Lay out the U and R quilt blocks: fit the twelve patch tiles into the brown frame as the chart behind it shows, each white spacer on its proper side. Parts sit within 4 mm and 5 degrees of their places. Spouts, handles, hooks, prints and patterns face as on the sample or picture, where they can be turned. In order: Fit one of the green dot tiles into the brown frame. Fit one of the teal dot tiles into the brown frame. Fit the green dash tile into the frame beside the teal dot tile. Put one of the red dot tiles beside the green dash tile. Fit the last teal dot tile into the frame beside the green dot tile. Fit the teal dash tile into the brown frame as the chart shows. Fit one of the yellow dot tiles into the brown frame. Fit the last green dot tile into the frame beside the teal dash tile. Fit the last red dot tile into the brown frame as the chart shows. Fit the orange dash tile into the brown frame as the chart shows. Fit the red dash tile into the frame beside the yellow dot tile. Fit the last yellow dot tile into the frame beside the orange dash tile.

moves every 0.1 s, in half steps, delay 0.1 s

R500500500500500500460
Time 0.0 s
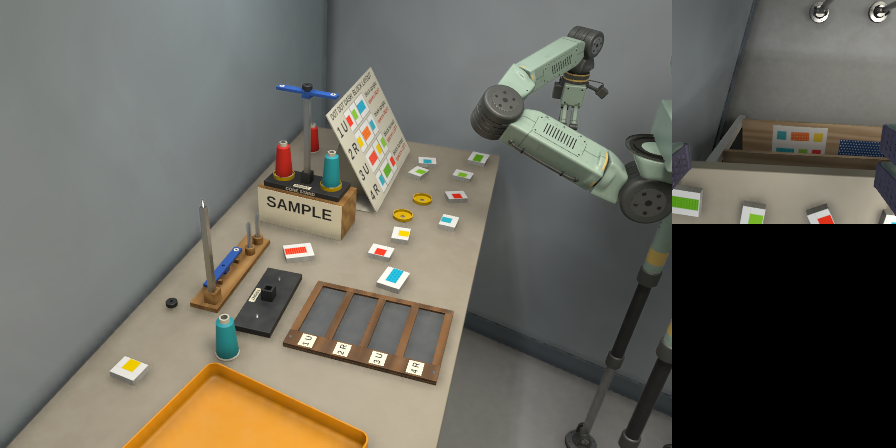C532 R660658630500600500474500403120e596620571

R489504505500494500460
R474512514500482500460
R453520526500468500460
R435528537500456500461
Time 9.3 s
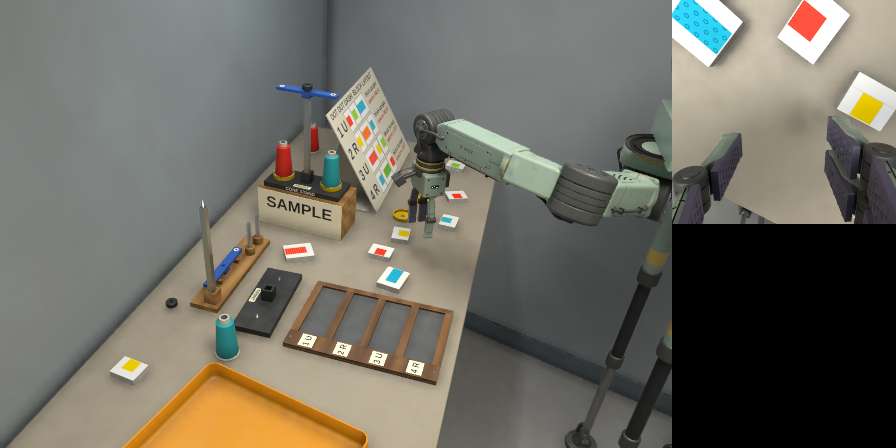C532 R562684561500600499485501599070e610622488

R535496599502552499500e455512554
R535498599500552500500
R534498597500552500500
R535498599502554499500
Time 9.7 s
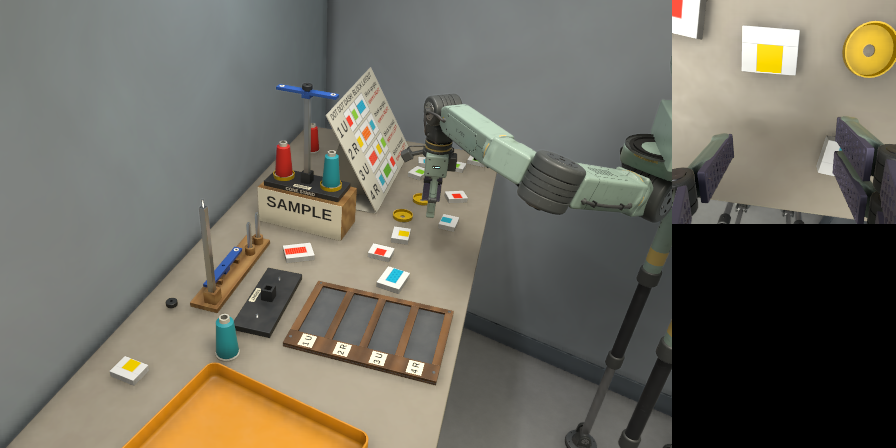C532 R569684583500600499525501597072e601623501

R536500600502554499500
R534502597500550500500
R536502600500552500500
R537504598502552499500
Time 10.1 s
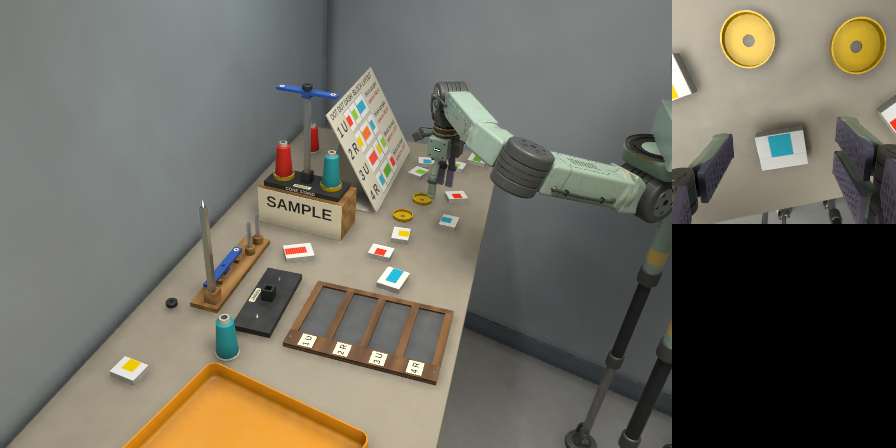C532 R577684605500600499561501579072e593625519

R537506598502552499500
R534506597501552502500
R535506599503554501500
R535506599502552499500
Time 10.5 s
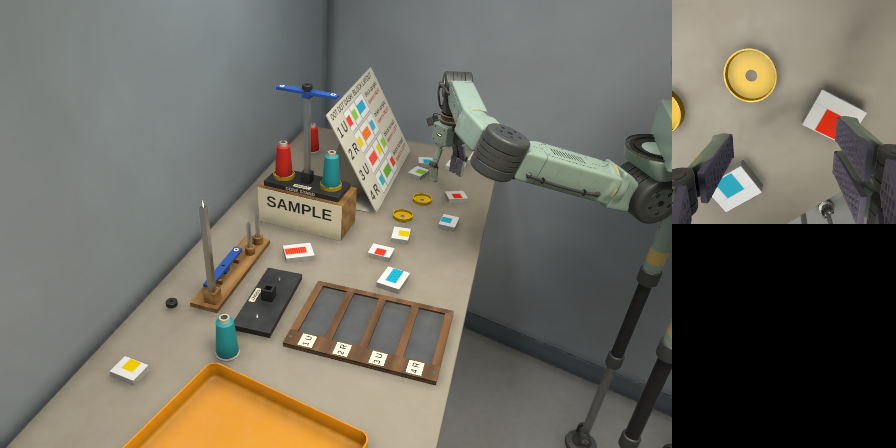C532 R585685627500600499588501548072e589627540

R534506597500552500500
R536508596501552502500
R537510598503552501500
R534510597502552499500
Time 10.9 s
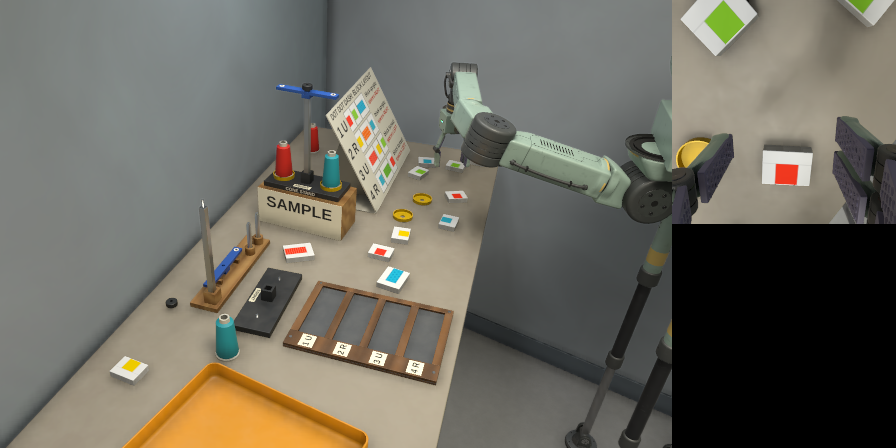C532 R593686649500600499600500509072e590630561

R534512597502552499500
R533518595503552501500
R530526583501548502500
R525532568501540502500
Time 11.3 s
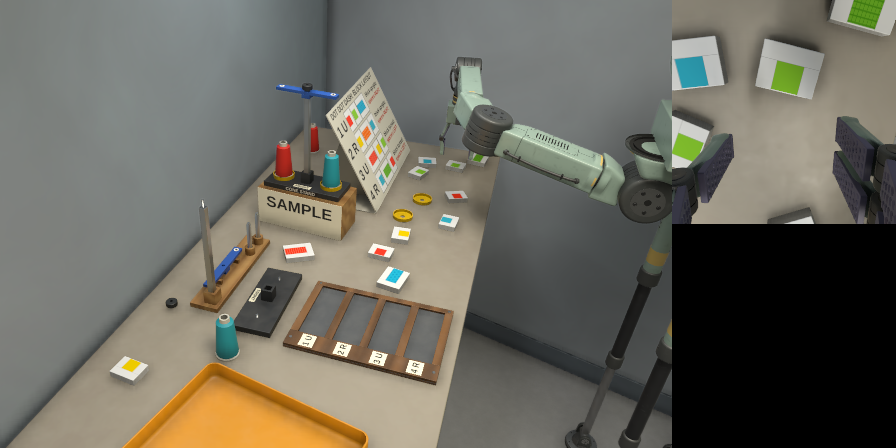C532 R601690669500600499595500470072e596635582

R511536539503522501500
R501536513502508499500
R498522501
hold
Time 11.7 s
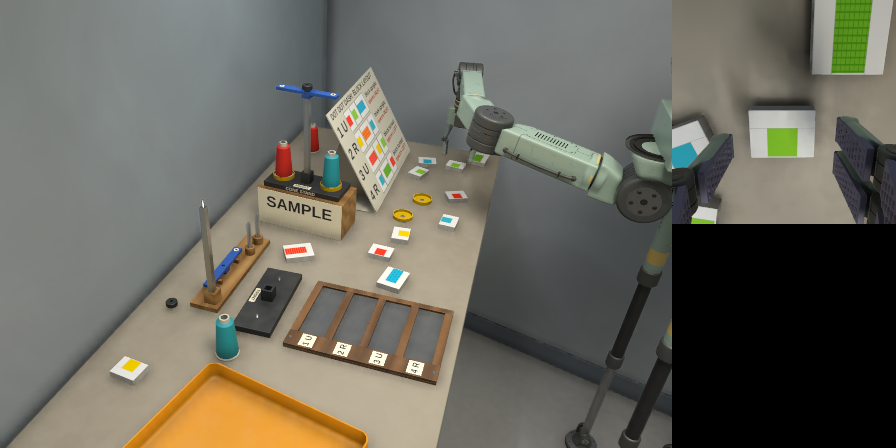C532 R603697677500600499590499456072e598639587

R499500498
hold
hold
hold
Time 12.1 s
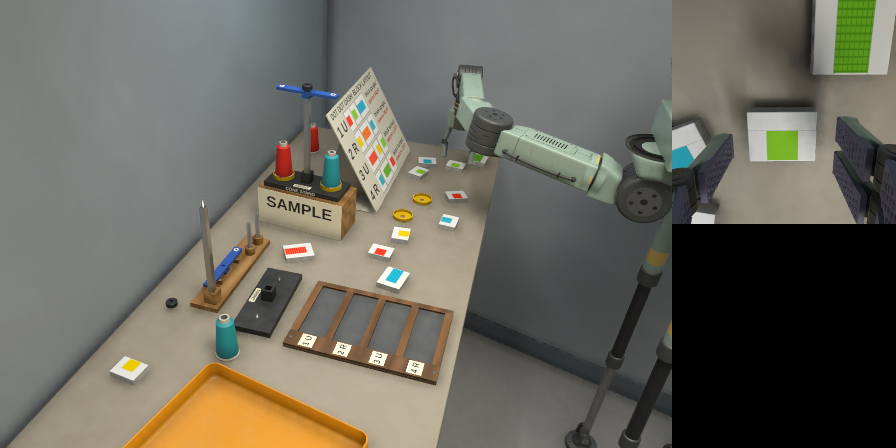C532 R603697676500600500590500456072e598639586

R500512500
R500526500501498502492
R499528498
R499520498500500500460
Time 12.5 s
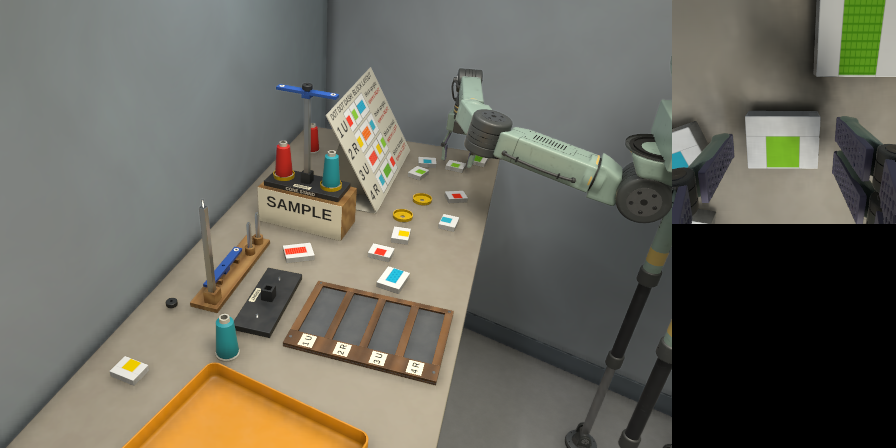C532 R603702676499600500590501457066e597640586

R500510500500500500460
R501504502500500500460
R501502502500500500490
R500502500500500500490
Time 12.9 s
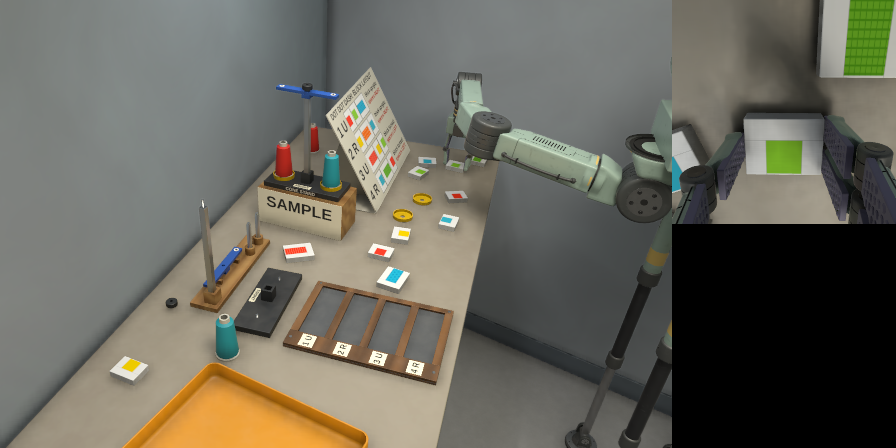C532 R603703676500600500590500457055e597641586

R500502500500500500490
R500498500
R499480498
R498458492500494500500
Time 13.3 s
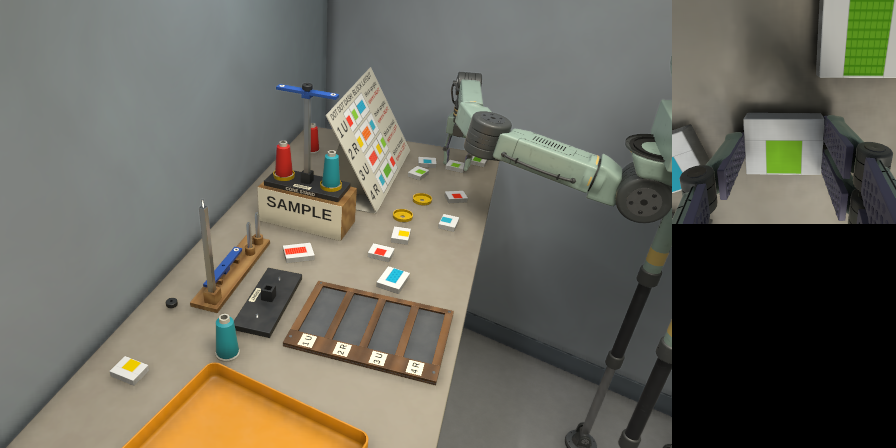C532 R603701676500600500590500457054e598640586

R487450462500476500500
R474458430500458500500
R465466410499448498500
R466476403499446498500e470486406
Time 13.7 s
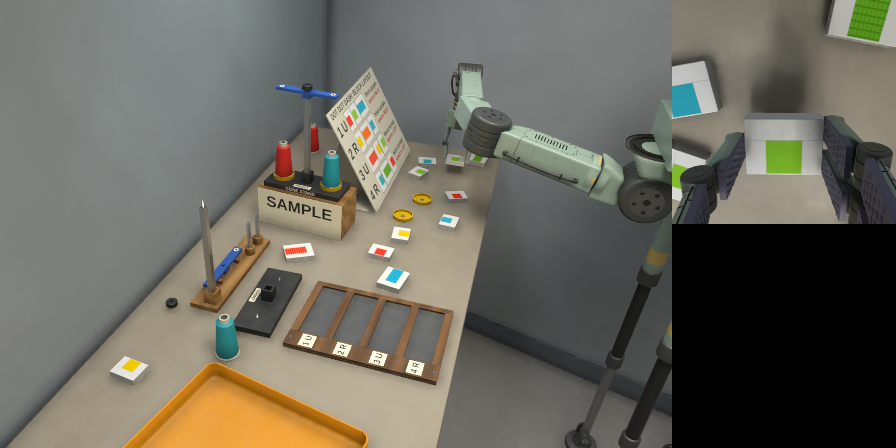C532 R598692664500600500598501482054e593634573

R464482398499444498500
R464486400499446498500
R464486400497446499500
R464488400497446499500
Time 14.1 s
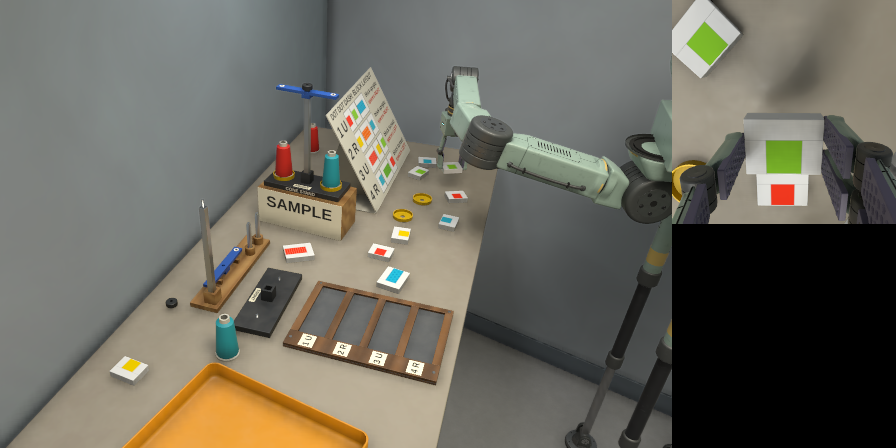C532 R591688642500600500597500523054e588631551

R463490396500444500500
R463492398500446500500
R463492398499446498500
R463492398497446499500
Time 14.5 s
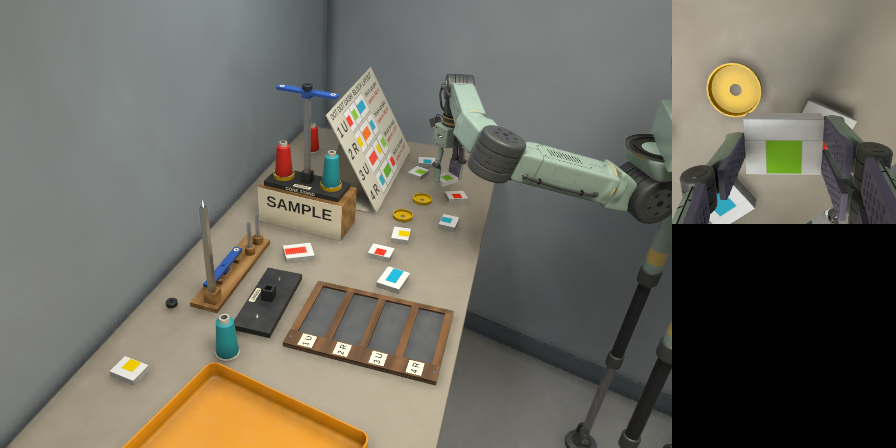C532 R583686619500600501579500561054e590627529

R464492400497446499500
R463494402500448500500
R463496402500448500500
R465496401497448499500
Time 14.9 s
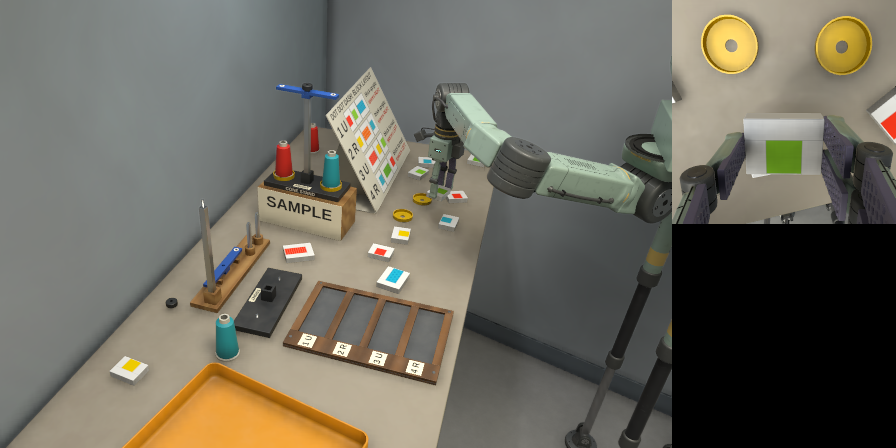C532 R575685597500600501548500587054e596625509

R464496400497446499500e537496428
R464498400500446500500
R463500398500446500500
R465502401500448500500
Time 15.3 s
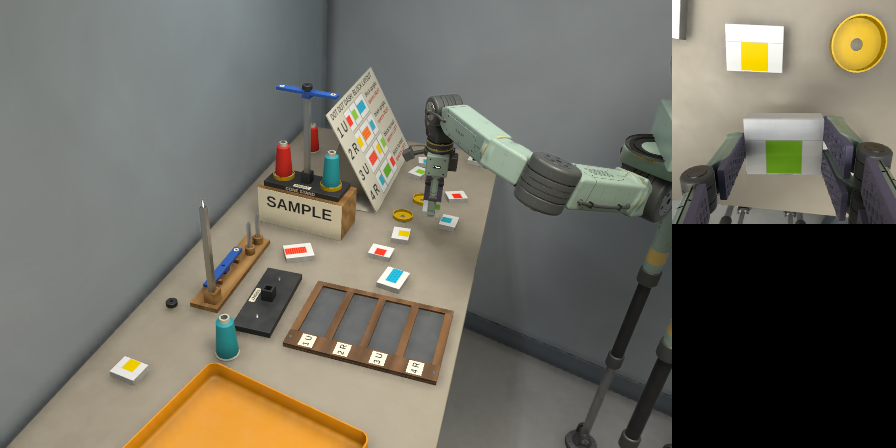C532 R567684575500600501509499600054e606624493

R464502400498446501500
R465502401498448501500
R464502400499448498500
R464504400500448500500
